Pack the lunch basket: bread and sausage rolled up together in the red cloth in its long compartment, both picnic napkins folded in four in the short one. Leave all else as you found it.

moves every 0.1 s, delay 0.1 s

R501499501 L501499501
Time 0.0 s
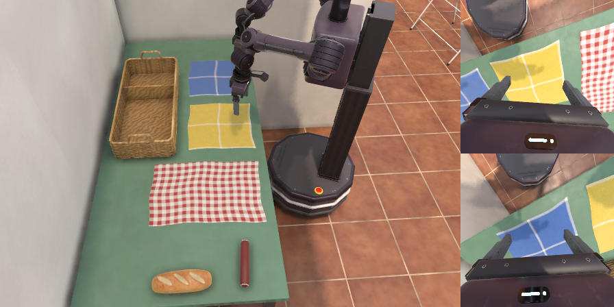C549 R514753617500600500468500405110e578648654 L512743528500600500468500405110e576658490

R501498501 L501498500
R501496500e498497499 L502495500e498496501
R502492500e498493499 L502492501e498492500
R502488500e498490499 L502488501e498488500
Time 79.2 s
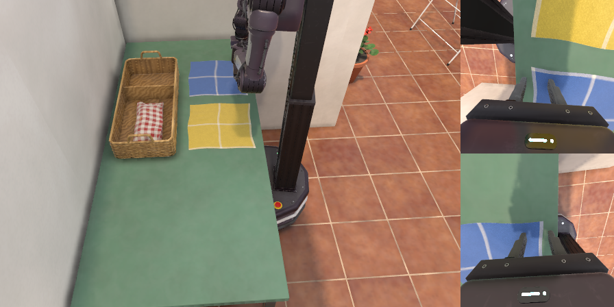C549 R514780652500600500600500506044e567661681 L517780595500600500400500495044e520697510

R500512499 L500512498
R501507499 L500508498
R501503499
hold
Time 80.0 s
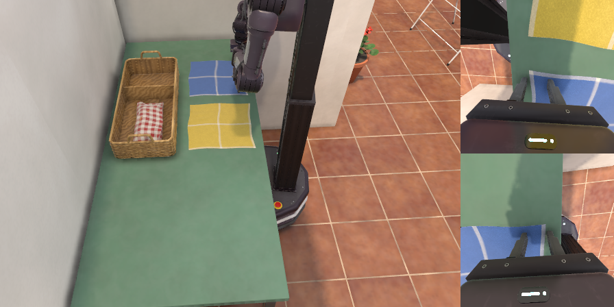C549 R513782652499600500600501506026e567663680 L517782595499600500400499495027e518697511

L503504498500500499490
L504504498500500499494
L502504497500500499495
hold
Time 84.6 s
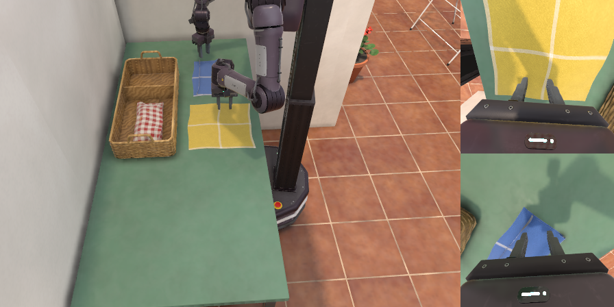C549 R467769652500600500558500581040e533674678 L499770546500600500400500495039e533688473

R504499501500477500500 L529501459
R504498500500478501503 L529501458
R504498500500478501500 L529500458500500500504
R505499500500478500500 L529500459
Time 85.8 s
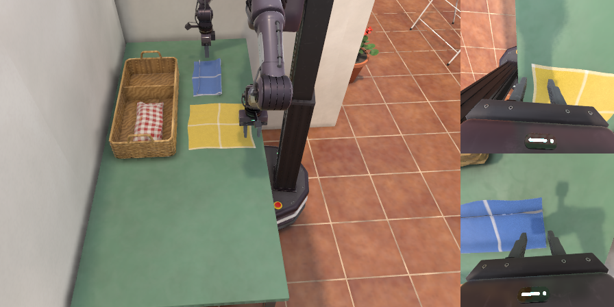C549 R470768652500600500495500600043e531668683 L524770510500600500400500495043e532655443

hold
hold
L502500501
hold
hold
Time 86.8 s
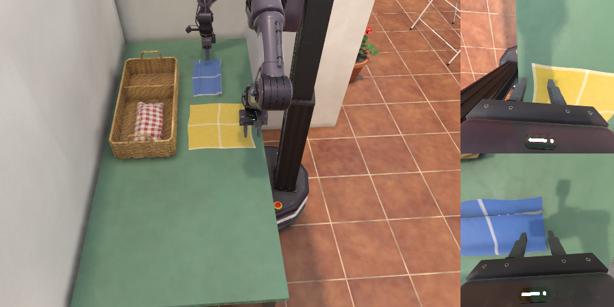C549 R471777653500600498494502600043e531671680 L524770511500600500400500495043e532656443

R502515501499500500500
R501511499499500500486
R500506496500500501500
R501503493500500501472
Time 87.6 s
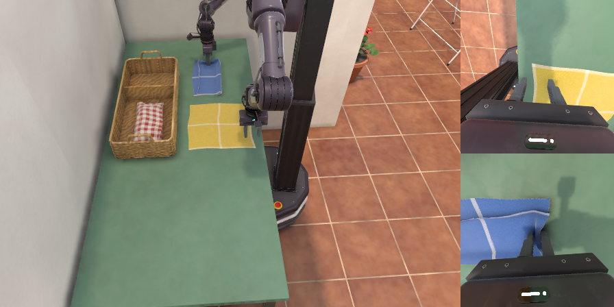C549 R471782650500600497494503600015e531674677 L524771511500600500400500495043e532656444

R502503494500500500493
R502503496500500500492
R502503498500500500492
hold
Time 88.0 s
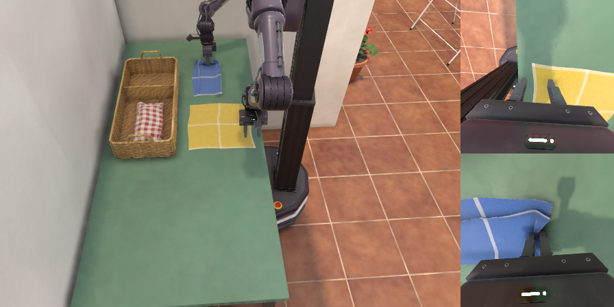C549 R471782648500600497494503600009e531674677 L524771511500600500400500495043e532656444

hold
R502503501500500500495
R502503501500500500495
hold
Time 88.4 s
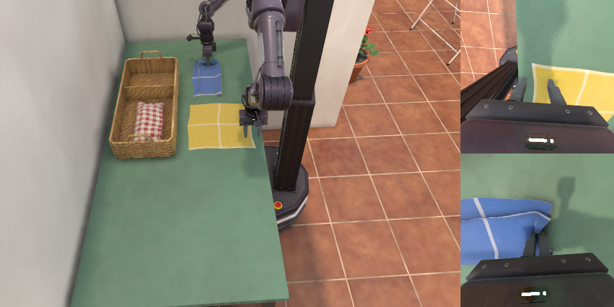C549 R471782648499600497494503600005e531674677 L524771511500600500400500495043e532656444

hold
R503484495502500499500
R502465490503502500500
R498452491502510501500
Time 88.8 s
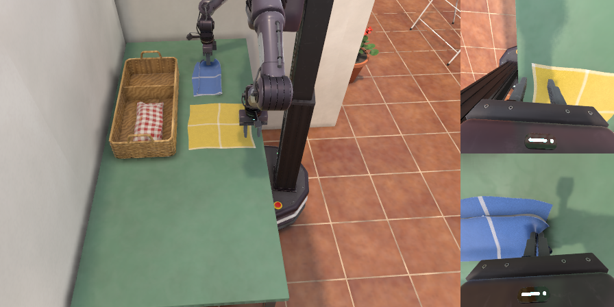C549 R471775646499600499495501600004e532672679 L524771511500600500400500495043e532656444

R497448492501519501500
R495447492500524501500
R492446492499526501490e490489508
R490446492499527501500e480482511
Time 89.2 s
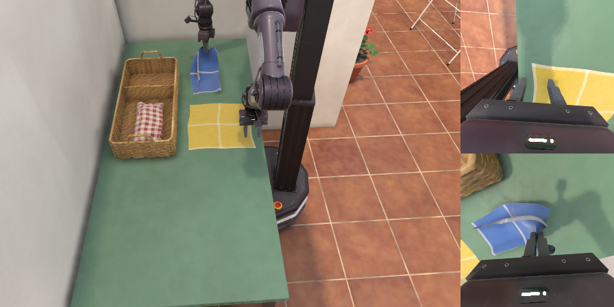C549 R468752642497600499528501596004e531667683 L524771511500600500400500495043e532656443

R488448489499527501500e472476512
R487453487499526501500e466468512
R487459487499525501500e465463511
R487462487498524501500e467461507
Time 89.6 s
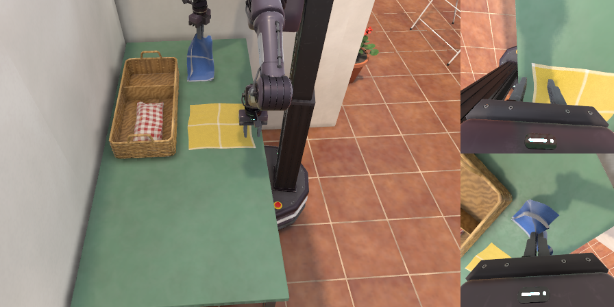C549 R462732637494600500562504578003e518654688 L524771511500600500400500495043e532656443

R486463486498523500500e468463503
R484463485498523501500e468464499
R482462483498525501500e467462495
R480459481498528501500e468461492
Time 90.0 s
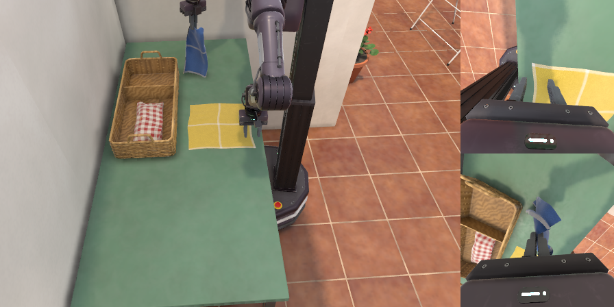C549 R455716630493600499586507551003e504638688 L524771511500600500400500495043e532656443

R478458479498530501500e468461487
R477461477498531502500e468462483
R473468472498524502500e466465476 Le499502500
R469476467499513501500e464468468
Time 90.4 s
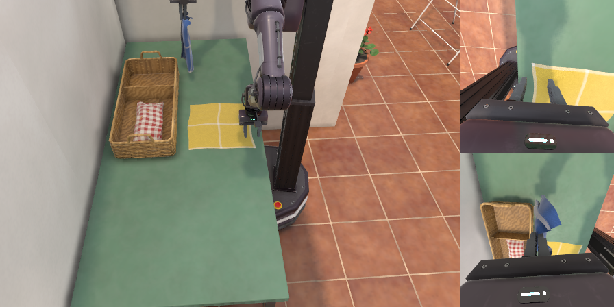C549 R445700620490599499599510512003e491621681 L524771511500600500400500495043e532656443

R467489463e464471462
R466504463e467482460
R473523473499500503500e476502469
R484540486499501506500
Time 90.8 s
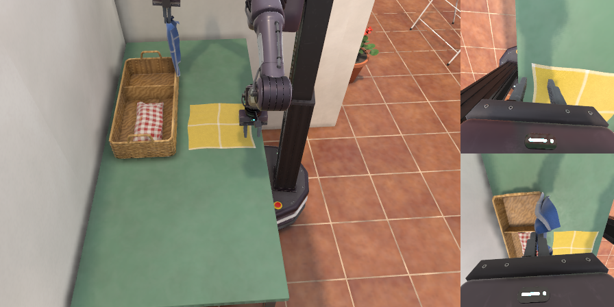C549 R430701605489599500599511508003e477614665 L523771510500600500400500495043e532656443

R488548496499500508500
R484547501499500509500 L502499502
R473537500499500509500
R461524499499500509500
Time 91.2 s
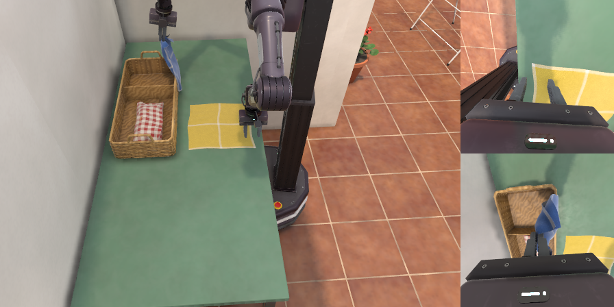C549 R422720603478597499597522507003e474624661 L524770511500600500400500495043e532656443

R454518498499500509500e491511483
R453519498499500509500
R458522499500500507500
R463526501500500505500
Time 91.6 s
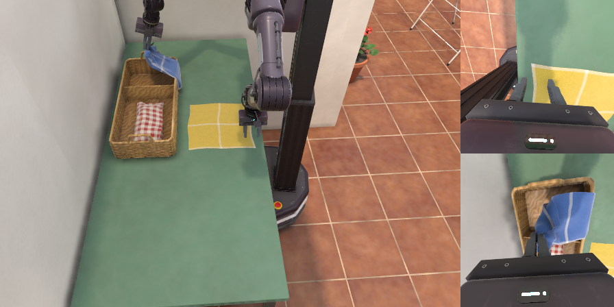C549 R401729601467594498594533507003e470630652 L523771510500600500400500495043e532656443

R469531501499500504500
R473535501499500504500
R475537501
R476537501500500502500
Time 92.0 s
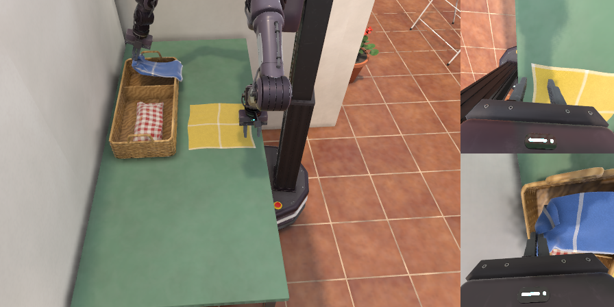C549 R386746601463593497592537507003e468641639 L524770511500600500400500495043e532656443

R484526501500500502500
hold
R502501503
hold
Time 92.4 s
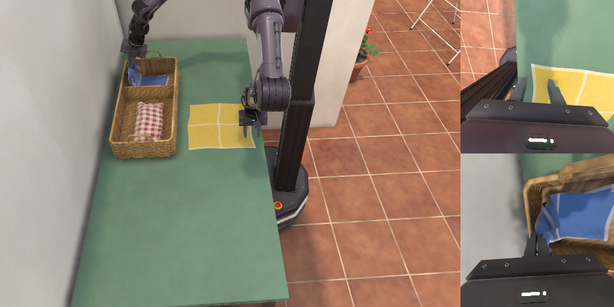C549 R383751601461592497592539507003e468647631 L523771510500600500400500495043e532656443

hold
hold
R502500500
hold
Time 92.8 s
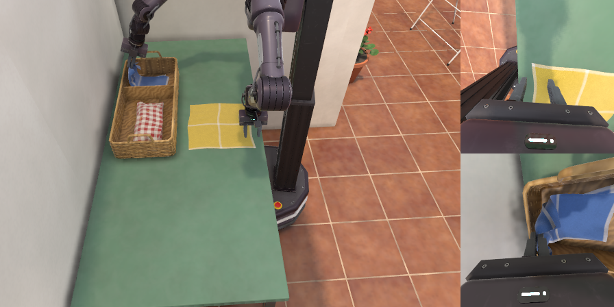C549 R383751601461592497592539507003e468647631 L524771510500600500400500495043e532656443

hold
hold
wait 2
R518511504500500496500
R535522506501500491500
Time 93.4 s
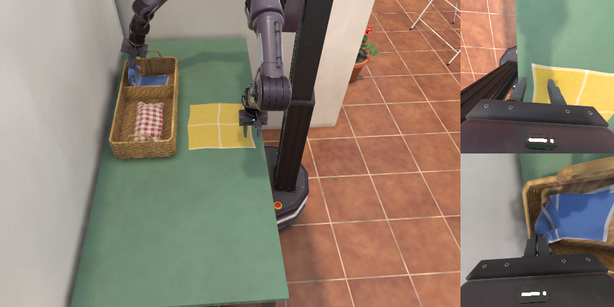C549 R384751601462592497592538507003e468648632 L524771510500600500400500495043e532656443

R538524506501500491500e503507503
R532521506500500492500e503506500
R529521505500500493500
R528521504500500494500
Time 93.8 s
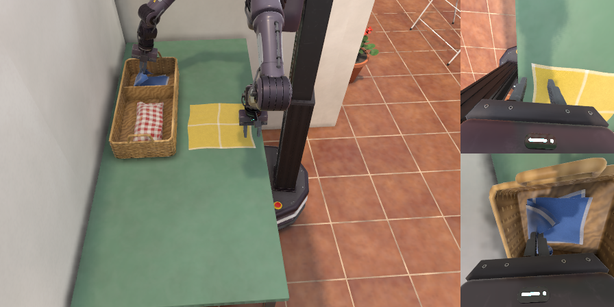C549 R398762604474597498596526508003e470651634 L524771511500600500400500495043e532656443

R527520504500500494500
R527520504501500494500
R527520505501500494500
R526519504500500494540
